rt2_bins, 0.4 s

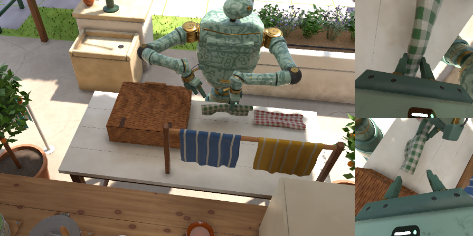R 431 -140 237, 1 50 -87, 65 65 38, 65. L 402 40 140, -2 -7 -100, -98 -18 3, 32. Base. Camera 1771 -70 1474, -67 -10 -73, -14 99 0

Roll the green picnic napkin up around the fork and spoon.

0 134 129 135 149 117 143 104 136 141 140 111 133 164 191 128 128 128
